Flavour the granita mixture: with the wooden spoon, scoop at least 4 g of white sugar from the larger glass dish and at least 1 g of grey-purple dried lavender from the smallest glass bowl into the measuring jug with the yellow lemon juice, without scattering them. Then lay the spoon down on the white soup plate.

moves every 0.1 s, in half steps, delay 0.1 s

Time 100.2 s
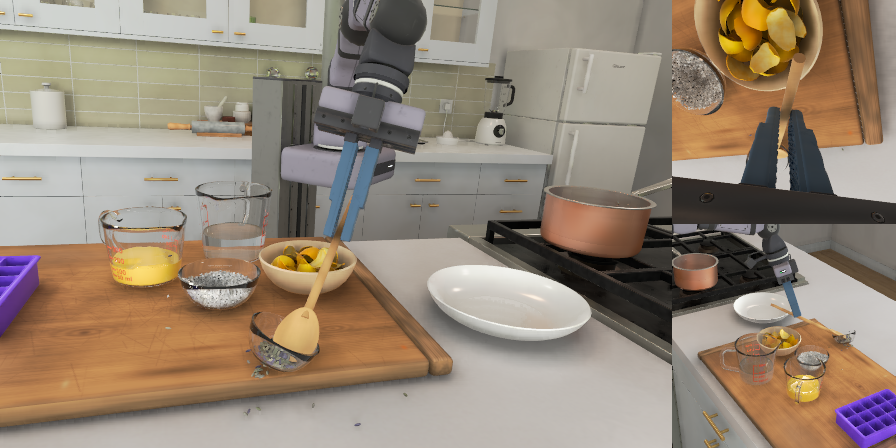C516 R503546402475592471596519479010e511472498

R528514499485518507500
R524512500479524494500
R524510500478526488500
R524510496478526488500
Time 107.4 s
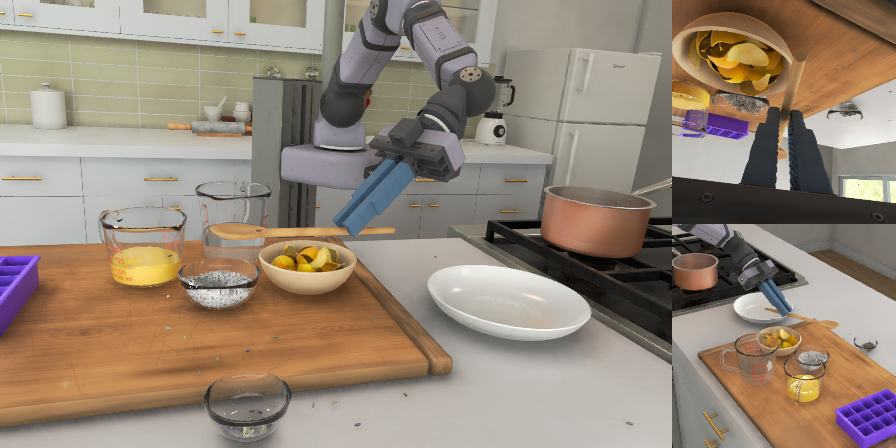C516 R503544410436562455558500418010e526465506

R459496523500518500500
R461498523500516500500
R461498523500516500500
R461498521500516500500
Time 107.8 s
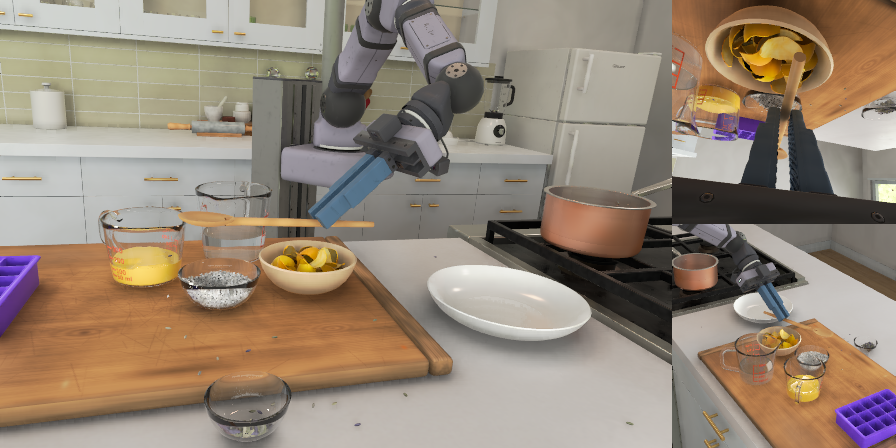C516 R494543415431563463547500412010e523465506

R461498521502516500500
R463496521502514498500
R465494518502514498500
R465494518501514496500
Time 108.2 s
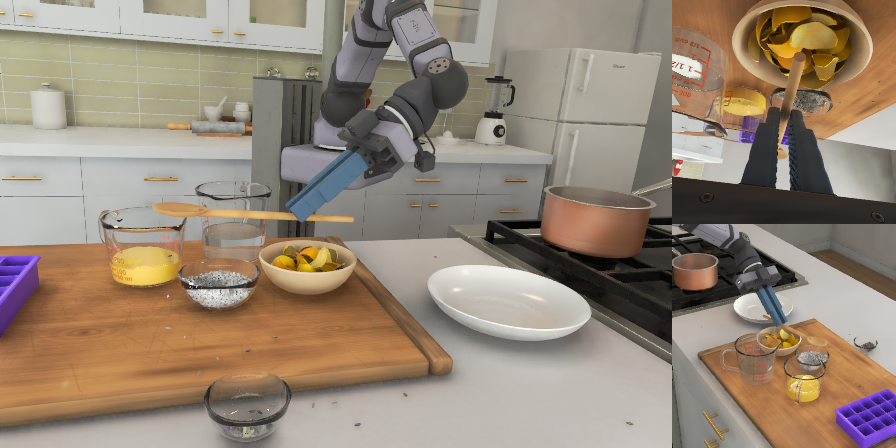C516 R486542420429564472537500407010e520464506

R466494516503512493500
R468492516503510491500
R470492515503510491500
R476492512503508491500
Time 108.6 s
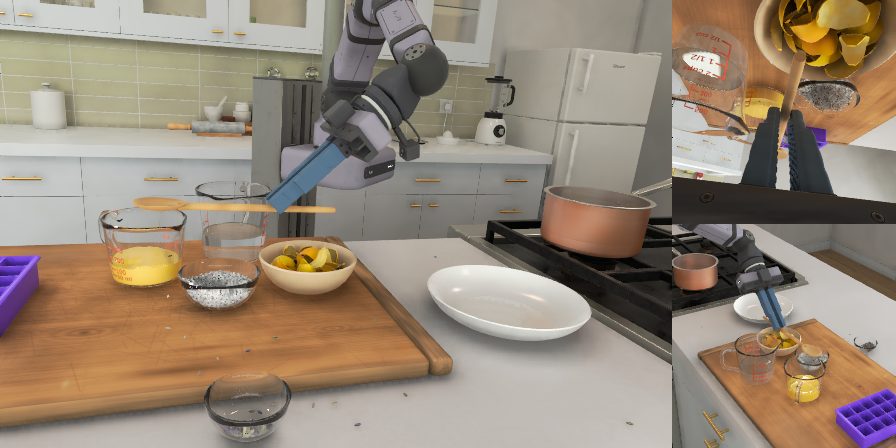C516 R479541423430568479528500404010e516462506

R483494507503506491500
R491496504503504493500
hold
hold
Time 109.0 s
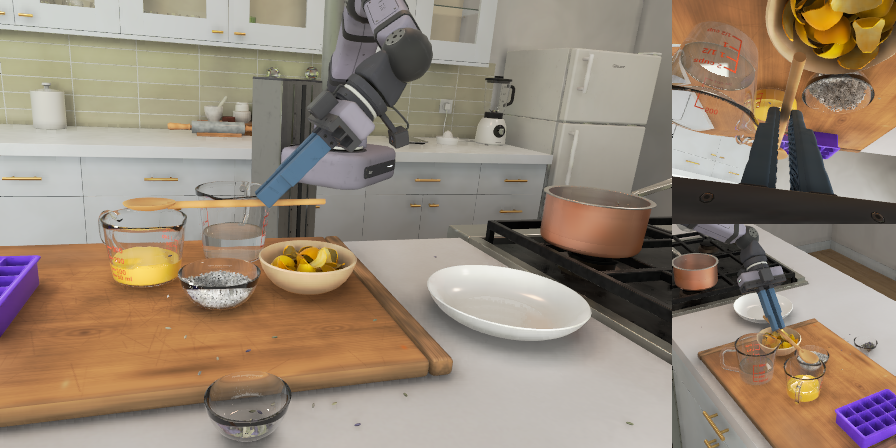C516 R475540425433573483525500403010e513461507

hold
R509478496502494498500
R519456493503488493500
R537450491506480489500
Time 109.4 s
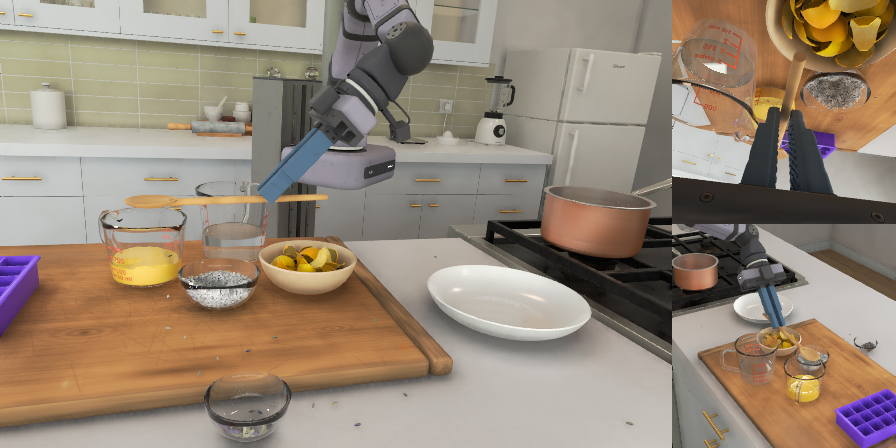C516 R477537424435574482528501404010e513460507

R552460495509474484500
R560464497511470482500
R563462499511470480500
R559458498509470480500
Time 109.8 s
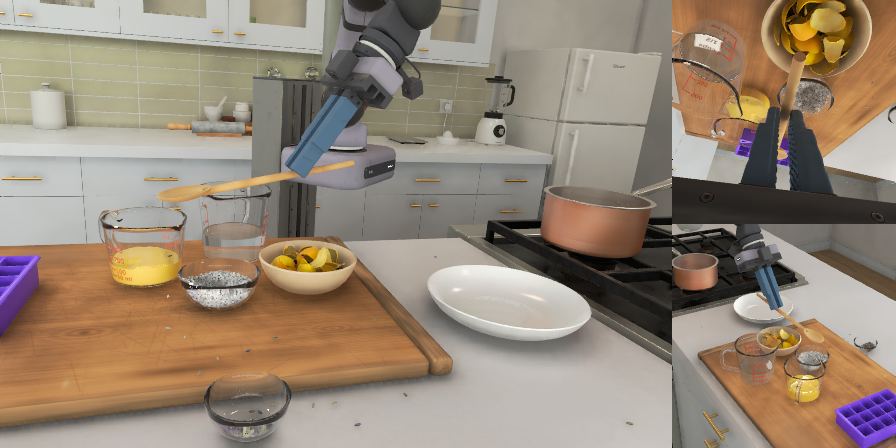C516 R488528423448582476546503411010e513455513

R555456498509470482500
R544464498507476484500
R532478498506482489500
R516490499503490493500
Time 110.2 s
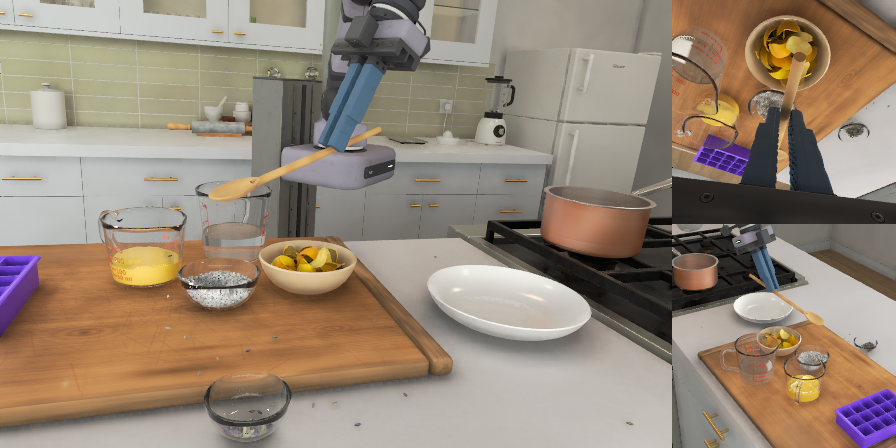C516 R499520423465589472563501423010e513452518

hold
hold
hold
R495504495503492506500
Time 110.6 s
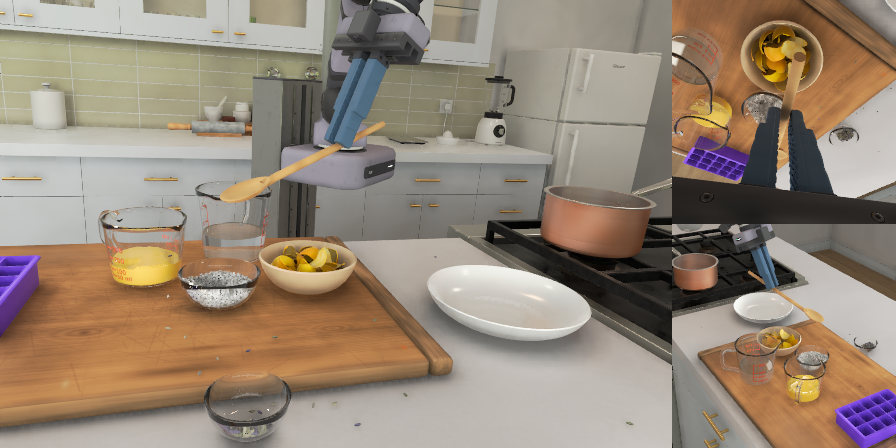C516 R500519423467590472566500424010e512451518

R490506492506486511500
R485510486509480517500
R481512483510474521500
R478512481510472521500
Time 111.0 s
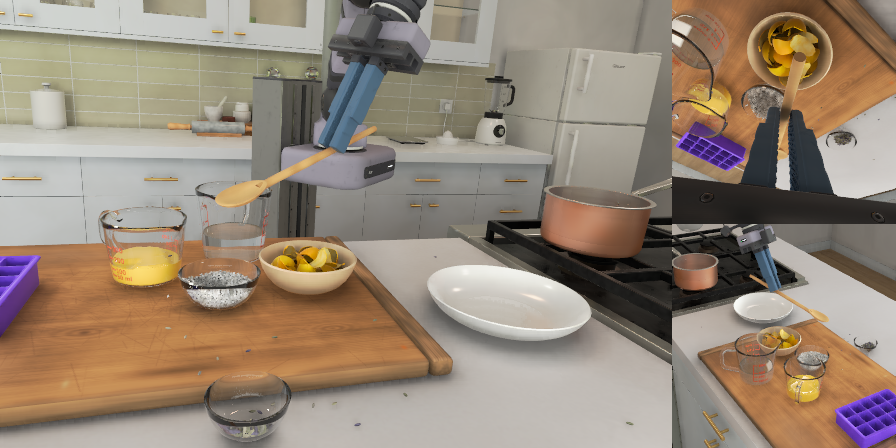C516 R498521421462588472574511433010e513453516

R478512481512472520500
R476512482512472522500
R476510480510472523500
R478510480510472523500
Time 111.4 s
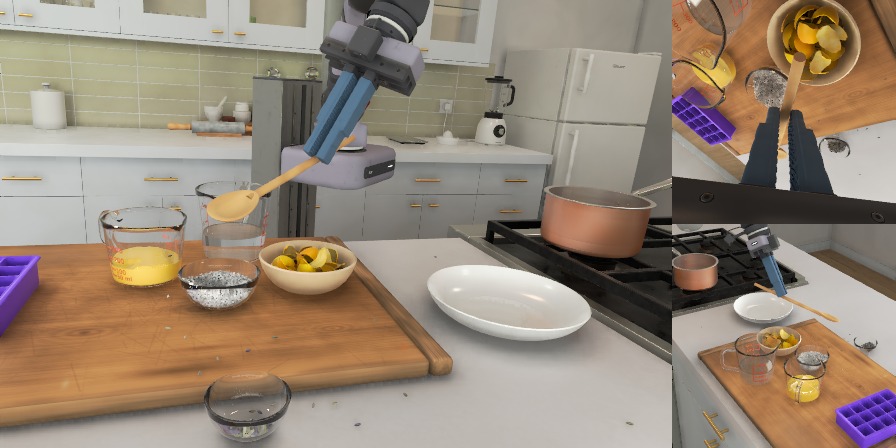C516 R493523417455584471583528452010e513456512

R476508480512472522500
R476508478512472522500
R475508476512472520500
R477508476512472522500
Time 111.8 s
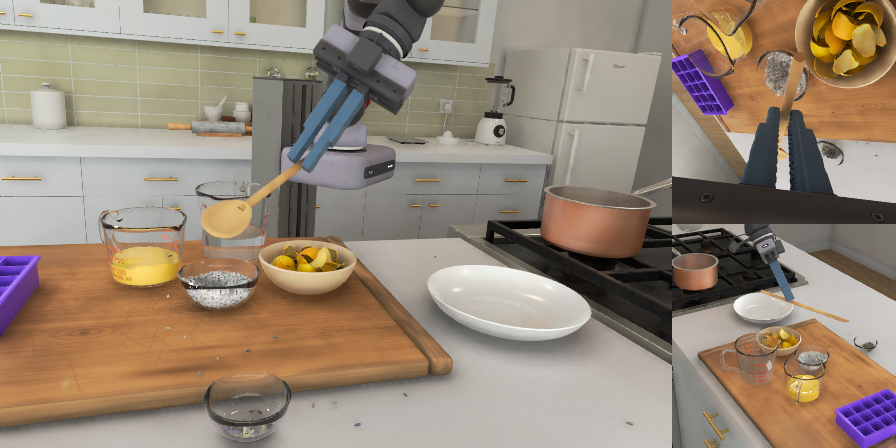C516 R488525412448579468585546474010e514459509

R477506474510474523500
R477504474510472523500
R477504472512472522500
R477502472512472522500
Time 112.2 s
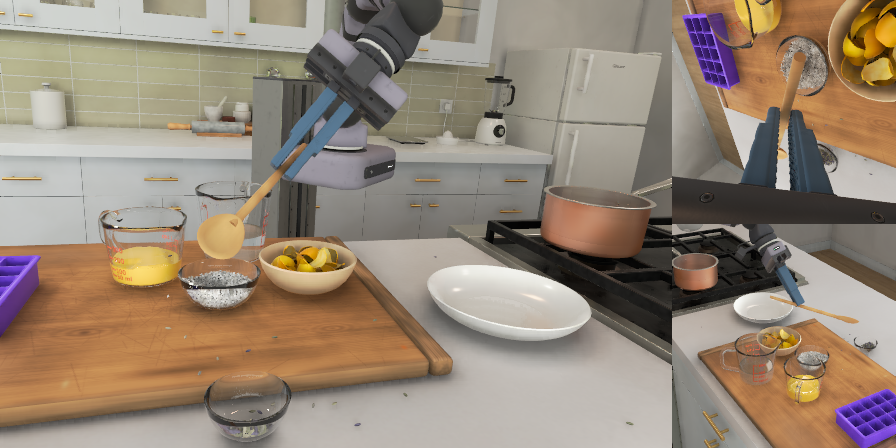C516 R483526406442573463579561496010e513461507

R476502470510472523500
R478502467510472523500
R478502467512472522500
R478500467512472522500
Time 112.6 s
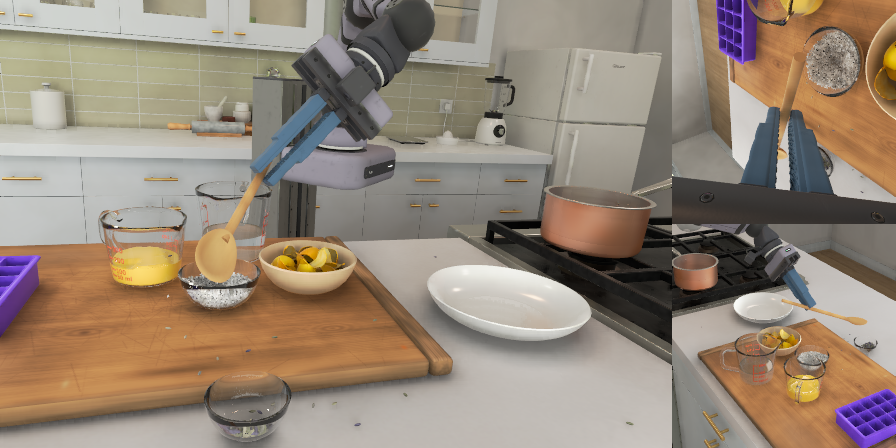C516 R478527400439567457567573518010e513464504

R480500467510472523500
R480500465510472523500
R480500465510472523500
R481500463510472523500
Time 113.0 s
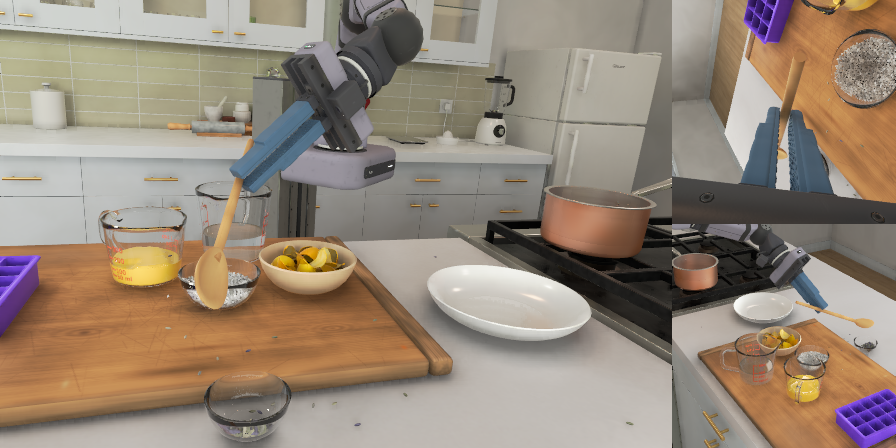C516 R473527392438560450548580537010e511467502

R484500464510472523500
R484498464510472523500
R482500465510472523500
R484502464510472523500
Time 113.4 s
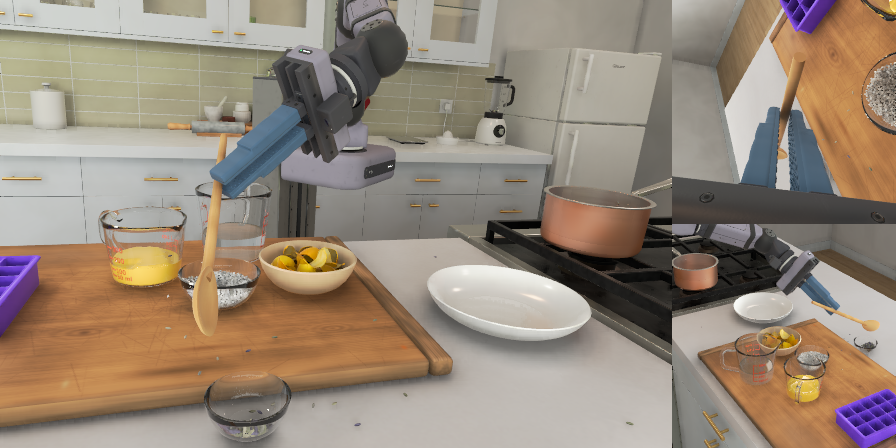C516 R469527384439554442524582552010e509470499

R486500466508472523500
R486502468508472521500
R487502470510474521500
R490502475509478517500
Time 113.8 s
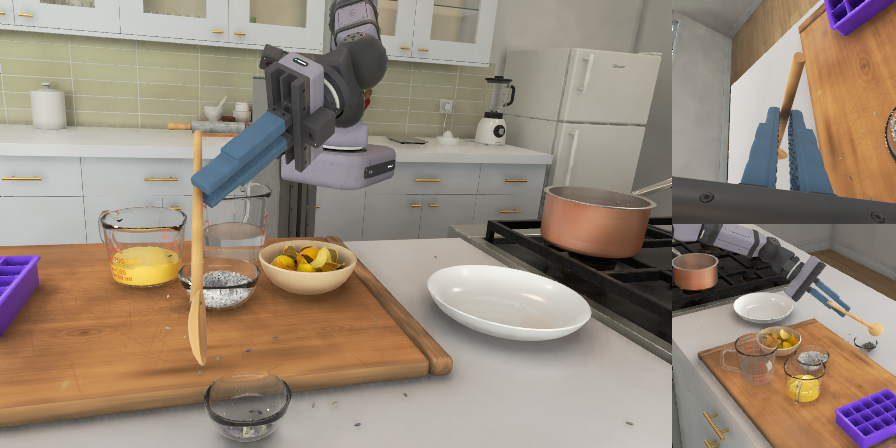C516 R466527377444549434499580560010e506472498

R493502483506482513500
R498500490
hold
hold
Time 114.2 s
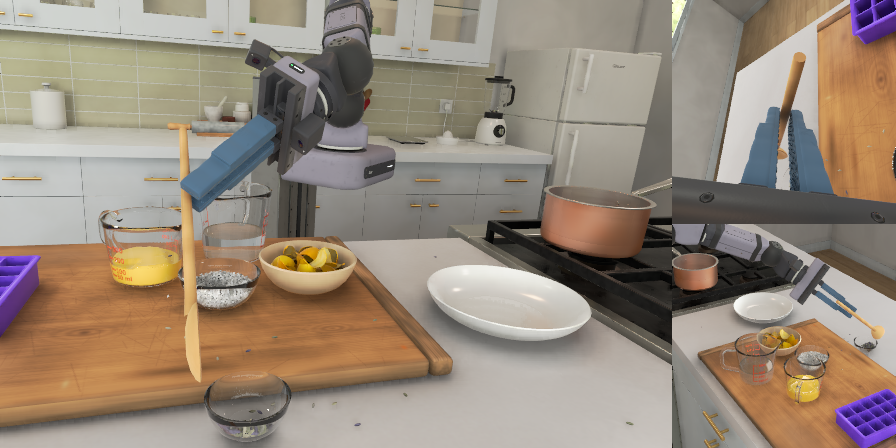C516 R464528374447548430487577563010e504473497

R500500500
R498502500
R493520497
R491538495
R493544495
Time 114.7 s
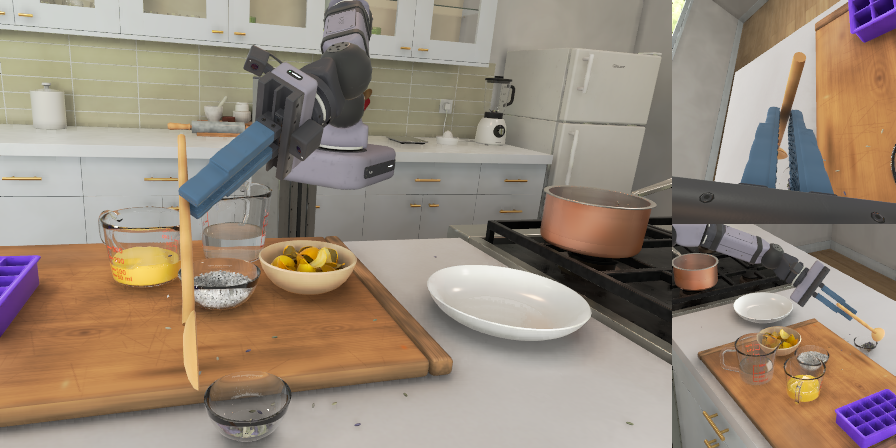C516 R464531373447548430487577563010e504474496

R496540499
R498530500
R500522500
R504518499
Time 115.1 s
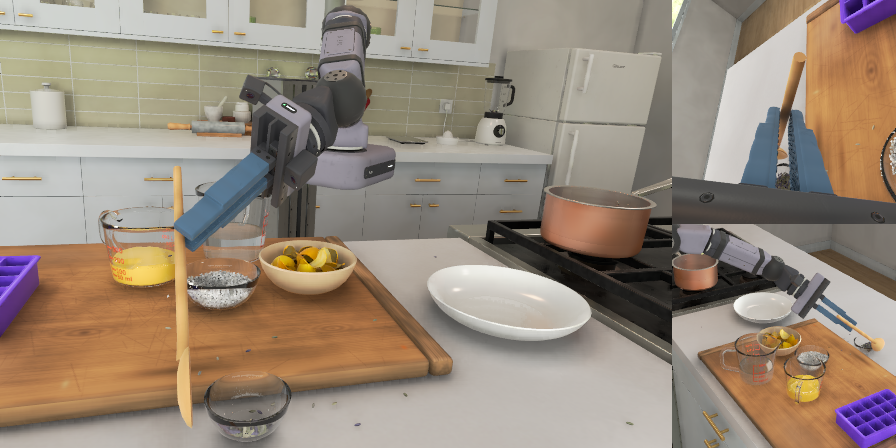C516 R463538373447548430487577563010e503478494

R506516501
R509512505
R511506504
R513502504
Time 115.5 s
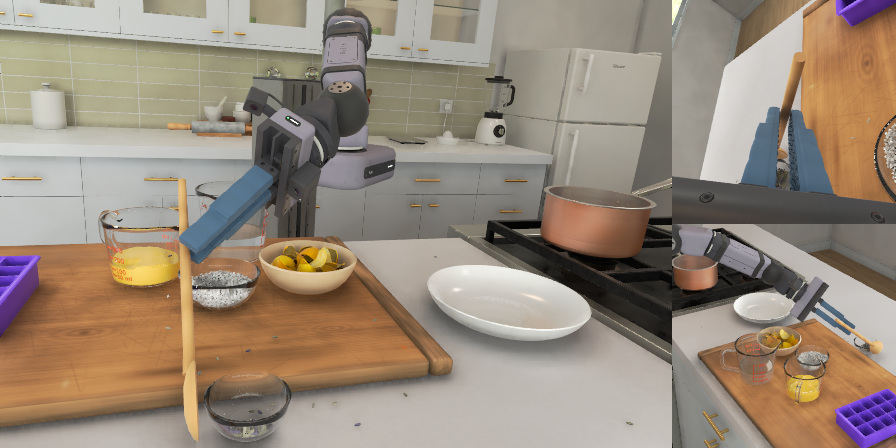C516 R464541373447548430487577563010e504479494

R513500504
R515498503
R515498503
R517500505
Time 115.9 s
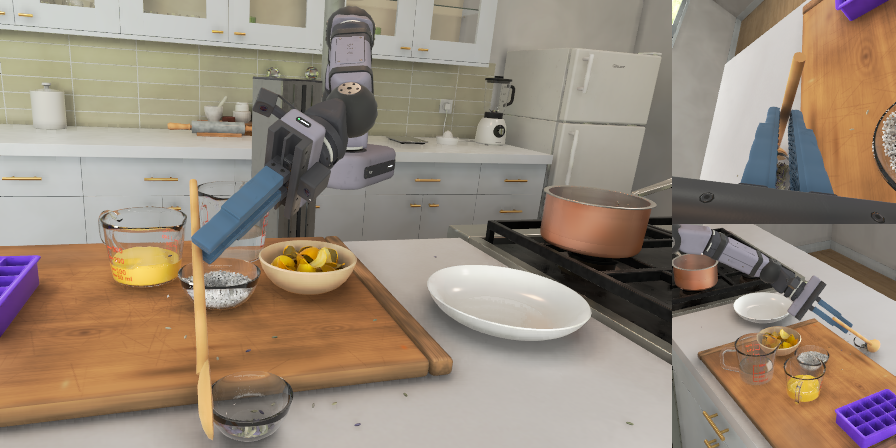C516 R467541374447548430487577563010e505478494

R517500505
R519500505
R523500506
R526500508
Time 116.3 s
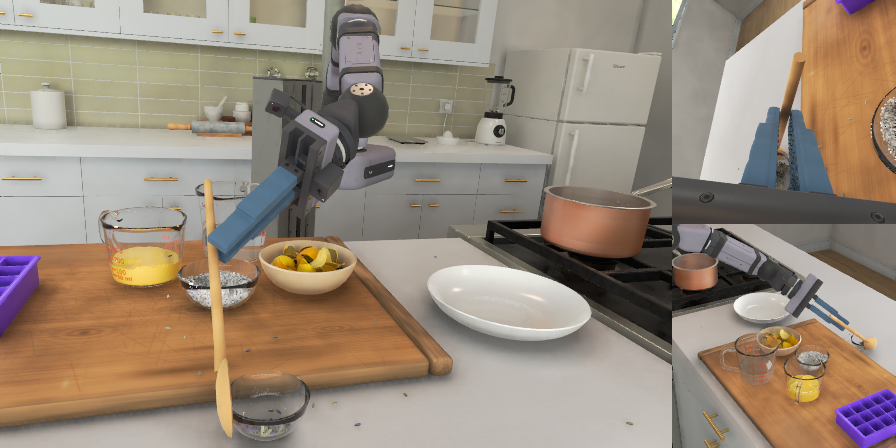C516 R471541375447548430487577562010e507477494

R526500508
R526500508
R528500507
R528500507
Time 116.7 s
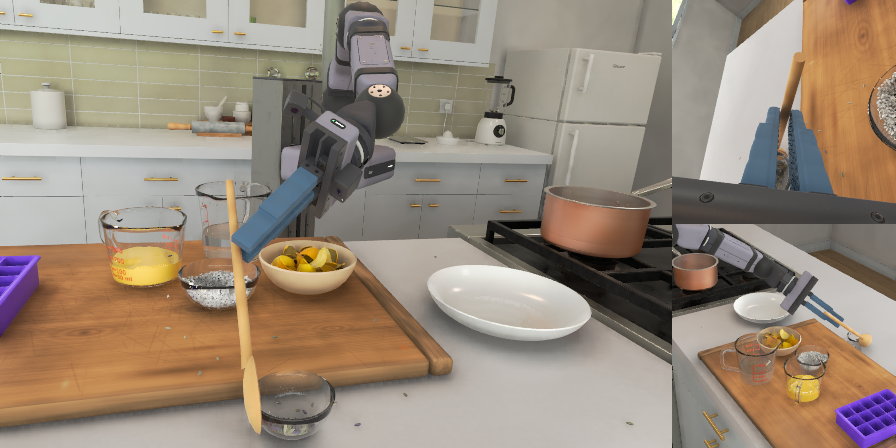C516 R477541377447548430487577562010e510476495

R525500506
R525500506
R526500508
R526500508
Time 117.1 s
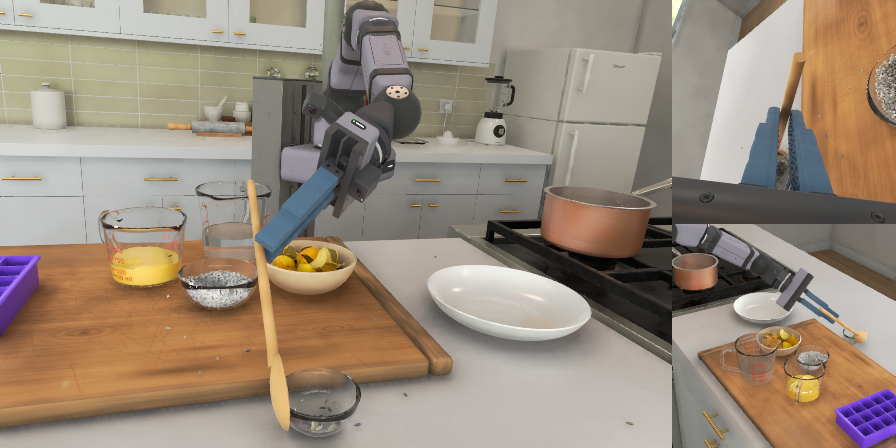C516 R483541378447548430487577562010e513475496

R526500508
R523500506
R521500506
R519500505
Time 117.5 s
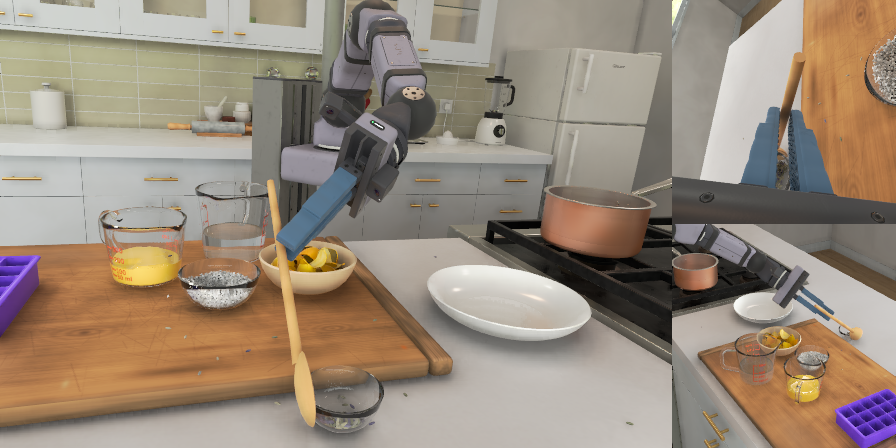C516 R488541380447548430487577562010e515474497

R515500503
R513500504
R515500503
R515500503
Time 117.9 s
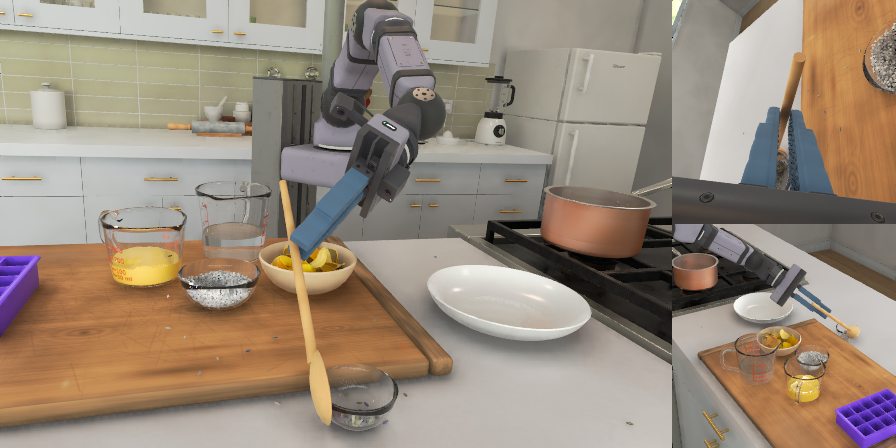C516 R491541381447548430487577562010e517474497

R511496502
R494486499
R479474494
R477458494
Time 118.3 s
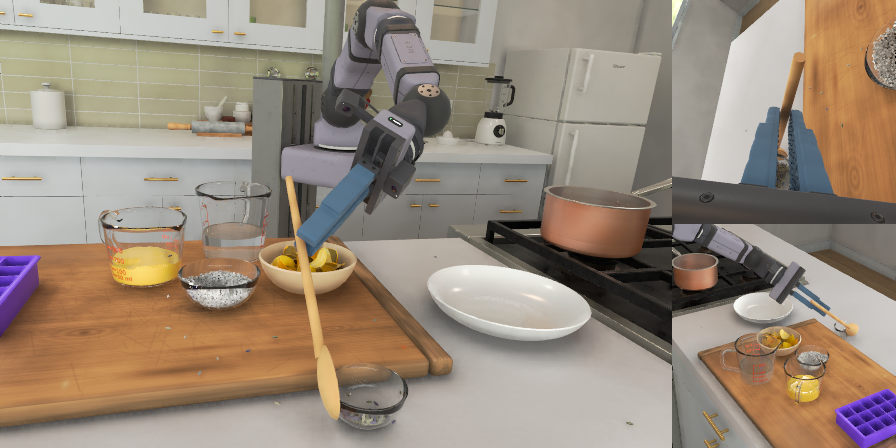C516 R492539381447548430487577562010e518473498

R487446496
R494444499
R496454499
R495472497
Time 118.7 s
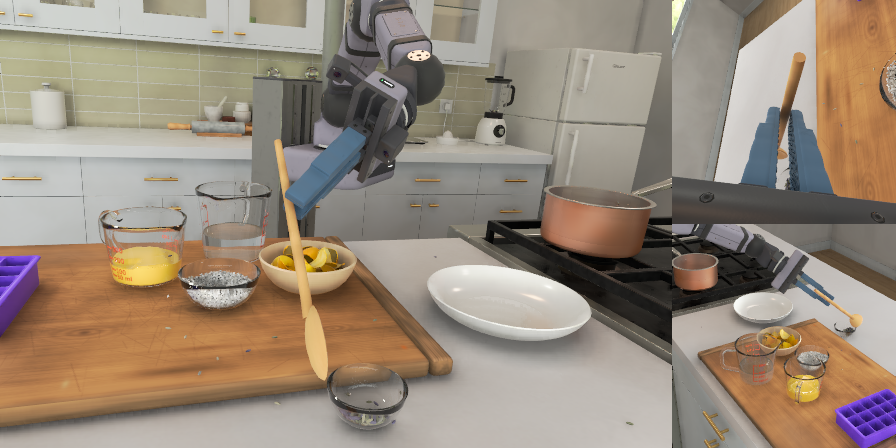C516 R489529380447548430487577563010e516470500

R498492498
hold
hold
R505488519503500493500
R509478539507502484500
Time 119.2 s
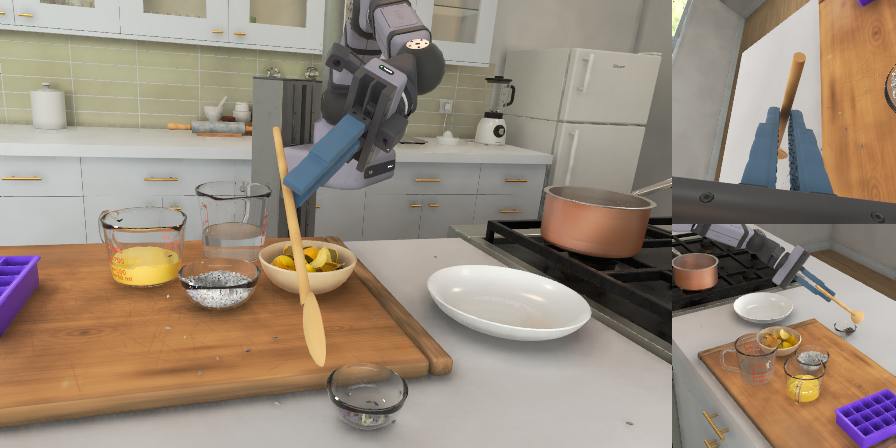C516 R489526380447548430487577563010e515469501

R518474554510502476500
R527484558513502469500
R534496553514502465500
R541506546514502465500
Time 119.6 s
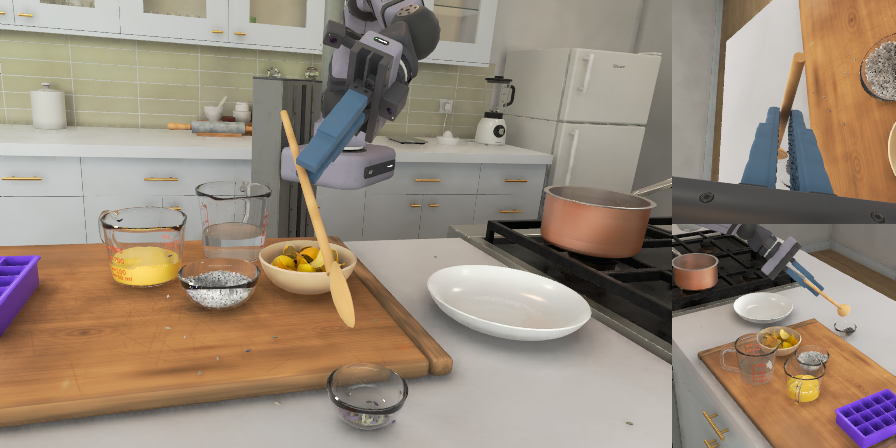C516 R492522390455560434500574567010e513459509

R546516541512502465500
R547524536512502465500
R547528534514500463500
R546530532514500463500
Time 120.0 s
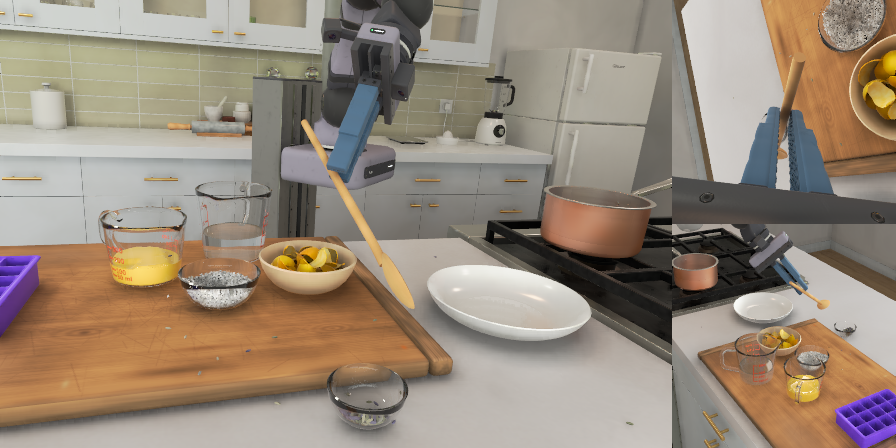C516 R502525399472576441519565574010e512454515

R547532534514500465500
R547532536514500465500
R545530539514500465500
R544530541514498465500
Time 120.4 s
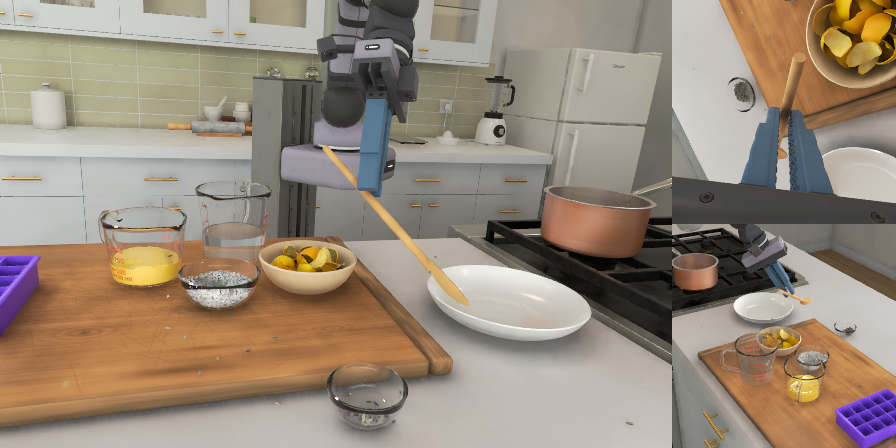C516 R512532407494586449535550580010e510452516

R545532545514498465500
R545532545514498465500
R547532547516498467500
R546536545516498467500
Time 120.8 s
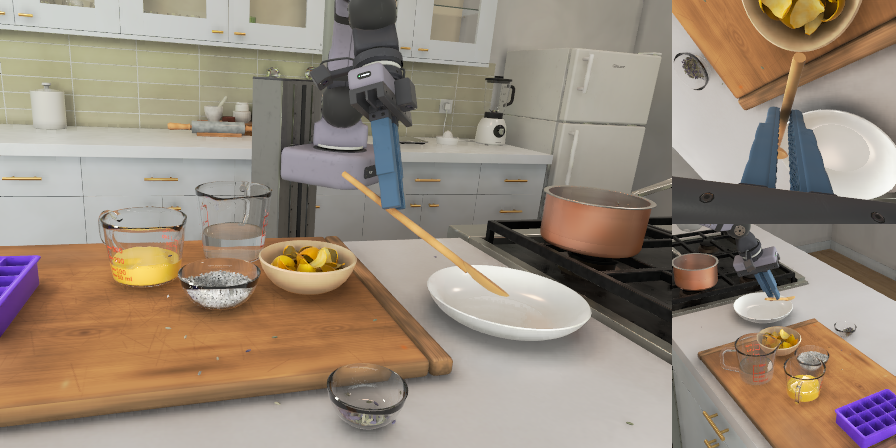C516 R522539416517589458544531584010e507451518

R548542542516498467500
R545544539514498467500
R538542530514500473500
R530538523513500481500
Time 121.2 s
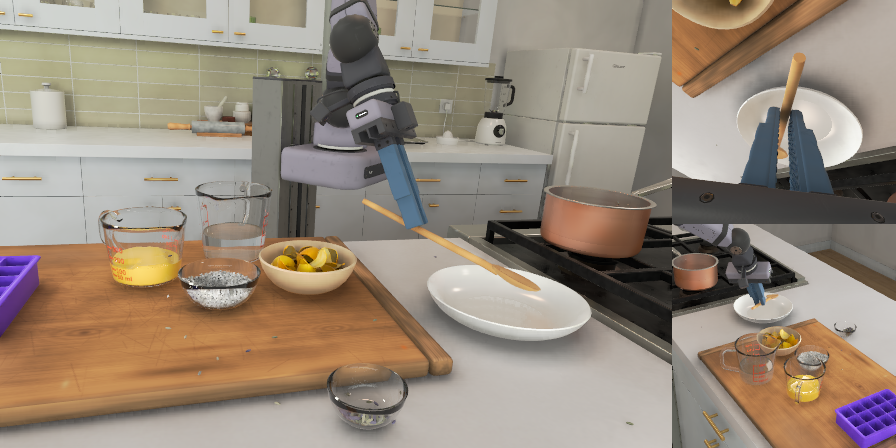C516 R532547425539586469548510587010e505453516

R516522511506500491500
hold
R500500502
hold
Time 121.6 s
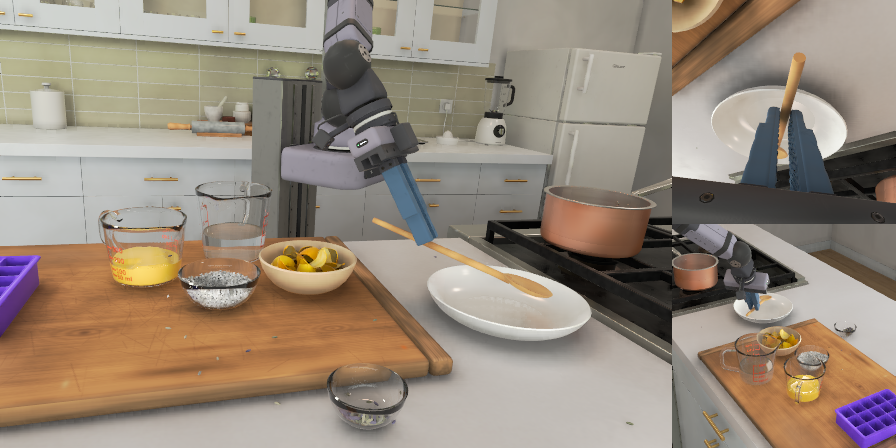C516 R537553428547584473548501588010e505455513

R500502500
R500516500
R498532502
R498534500
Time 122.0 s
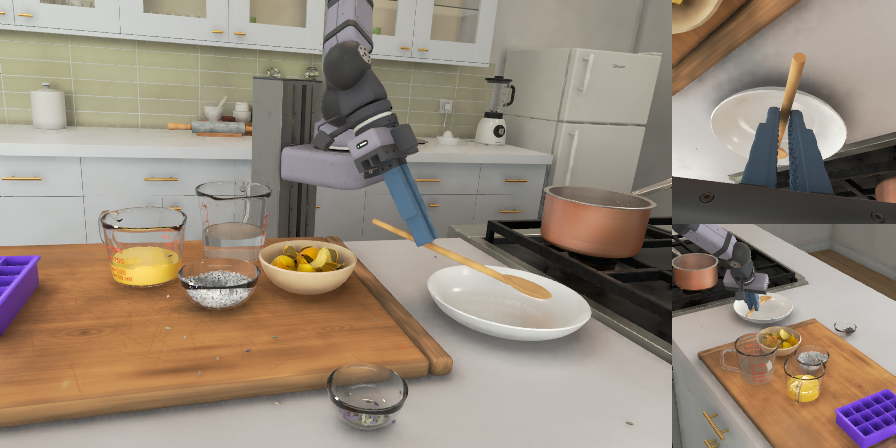C516 R537554429547584473548501588010e505455512

R498528500
R500522500
R500518500500500500526
R500512500
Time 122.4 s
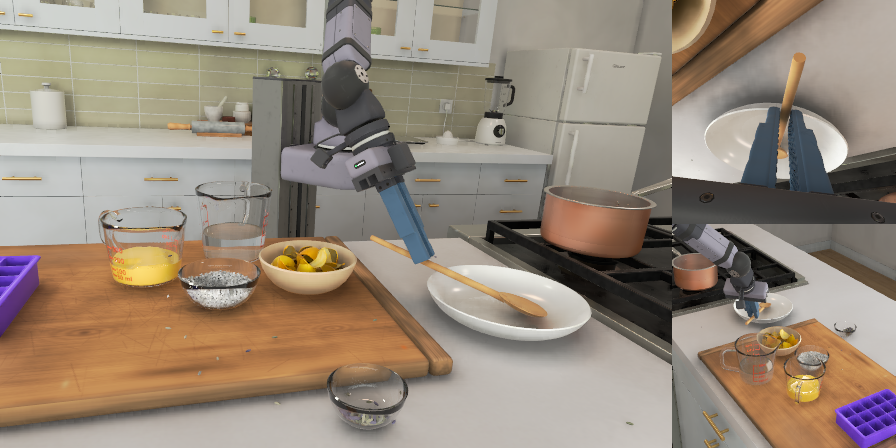C516 R536560429547584473548501588010e504457510

hold
hold
hold
hold
R496482503
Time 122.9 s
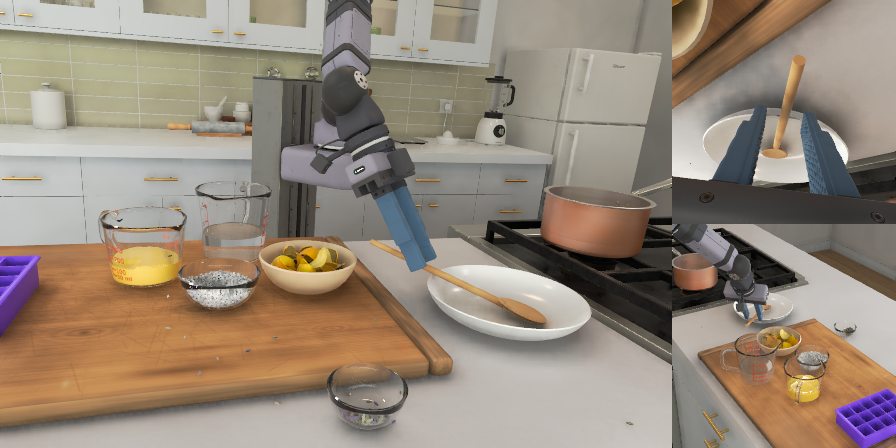C516 R536562429547584473548501588036e504458509

R493462505500500500526
R489444506
R487434506502500500540
R487428506502500500540
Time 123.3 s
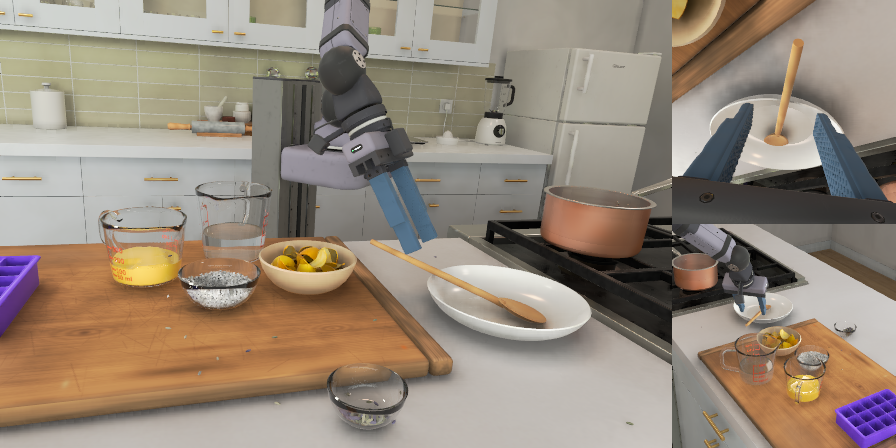C516 R535553430547584473548501588076e504455513

R487430506500500500540
R489440506500498500525
R492456503
R496478501500500500500
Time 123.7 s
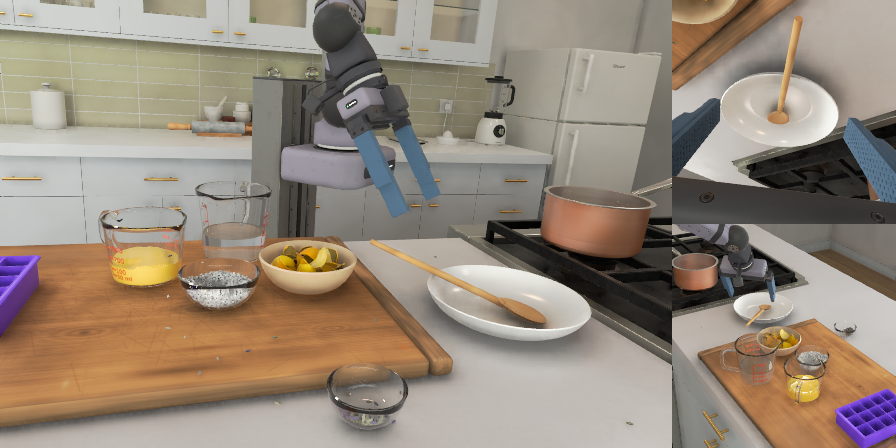C516 R532539431547584474548500588128e503450519

R500494500
hold
hold
R501498494503508495500
R500496488505516491500
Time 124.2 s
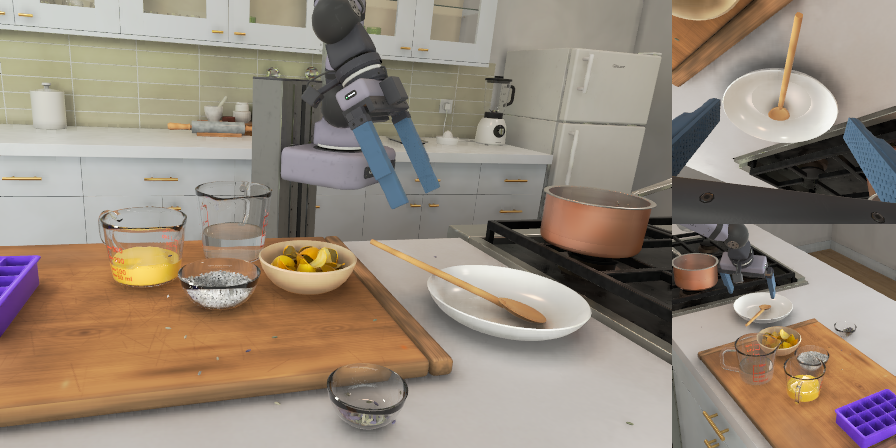C516 R532537431547584474548500588128e503450520

R499494484506522489500
R498496480510528486497
R500496478511530484500
R500496476511532484500
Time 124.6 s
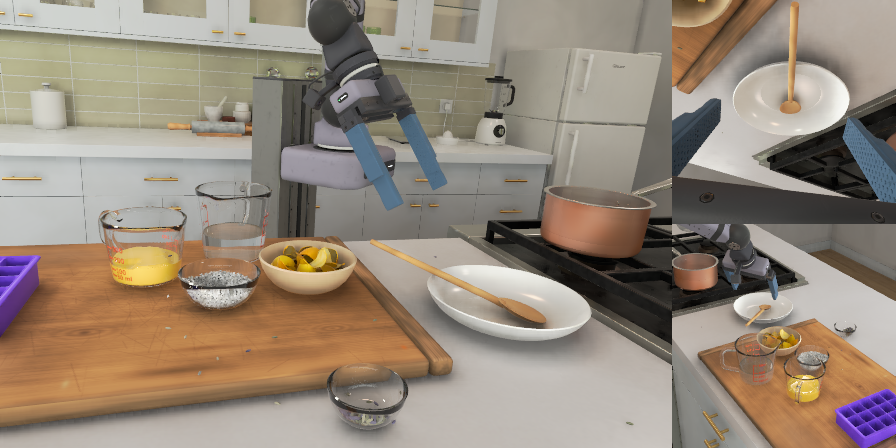C516 R532536428549582470561491579125e502450519

R500494476509532484500
R498496476509532484496
R498500476511530484500
R497500474511530484500
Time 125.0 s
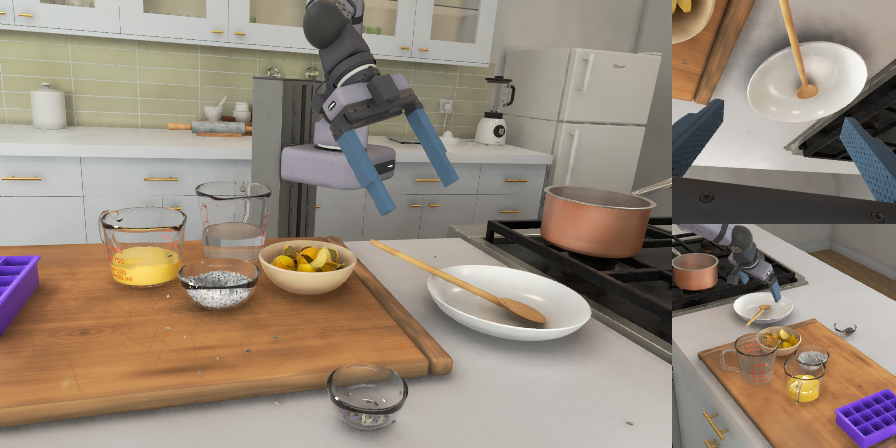C516 R532535423551578465576477561121e502451518

R497500474511530484500
R497500474511530482500
R495502474511530482500
R495504474511530482496
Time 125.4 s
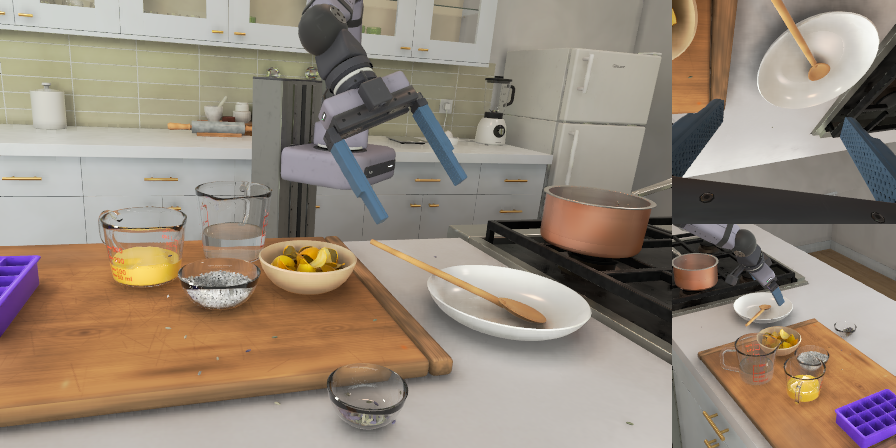C516 R531535417553575460584462539121e501453515

R495504474511530482500
R495504474513530483500
R494504475513530483500
R494504475511530482497
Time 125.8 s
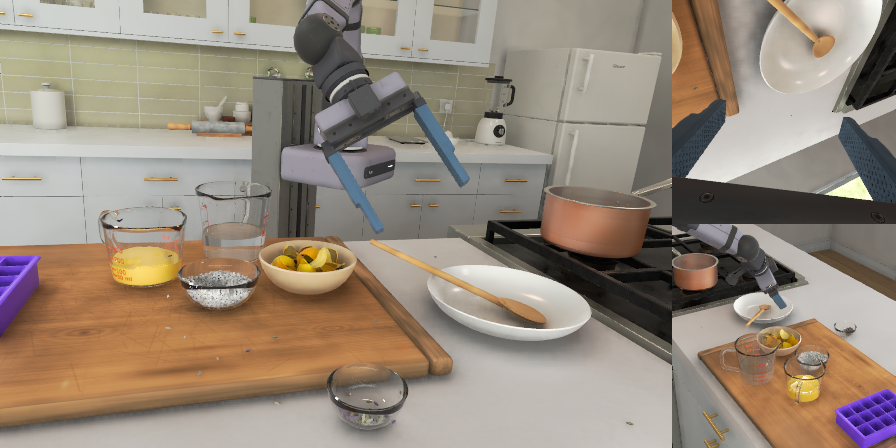C516 R530536412553572455584448516117e500455513

R494506475511530480500
R494506475511530482500
R494506475513530481500
R494506475513528481497
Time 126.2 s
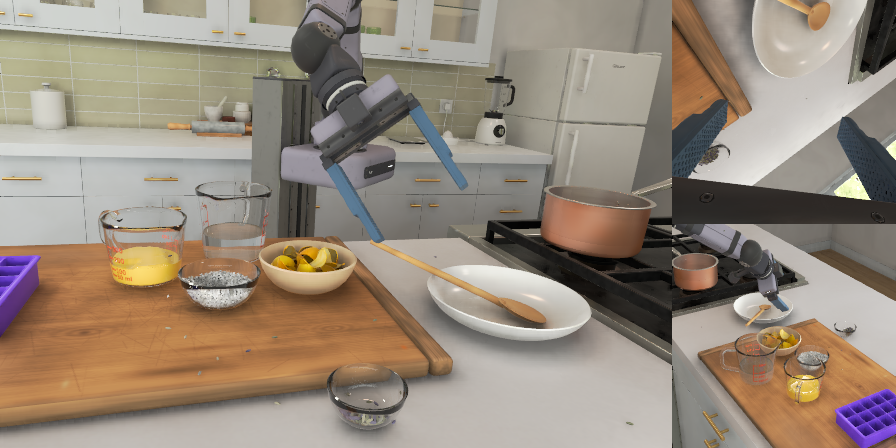C516 R529537406552569449577436492114e500457511

R492508475511528480500
R492508475511530480500
R490508475511530480500
R492508477511528480497
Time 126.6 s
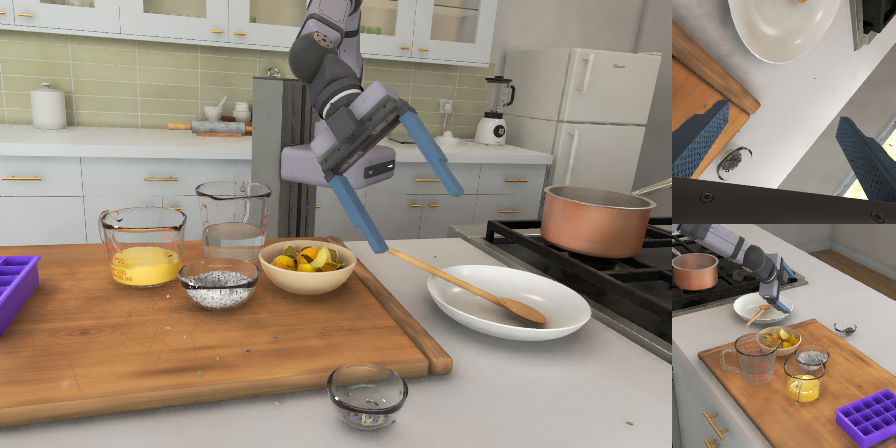C516 R527539400550566444562427470111e499460508

R490510475513528479500
R492508475513528479500
R492508477511528480500
R490508477511528480500
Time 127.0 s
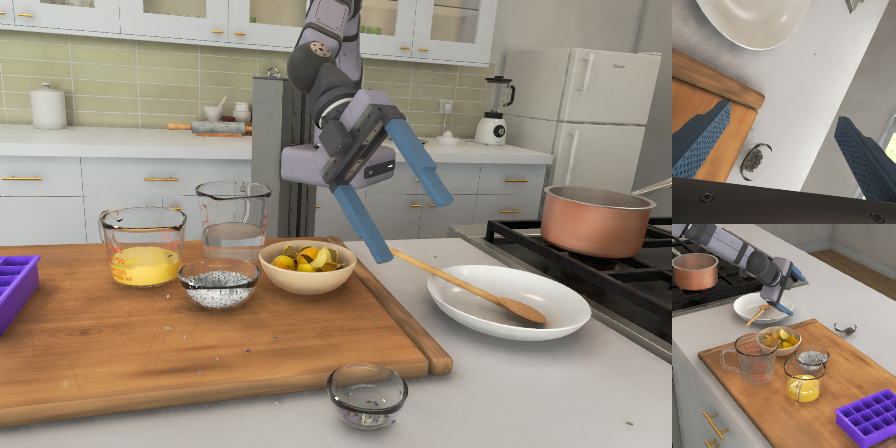C516 R525541395548564440542423451108e499462506

R490508477511528480500
R488510478511530480500
R490510477510528478500
R490508477510528478500
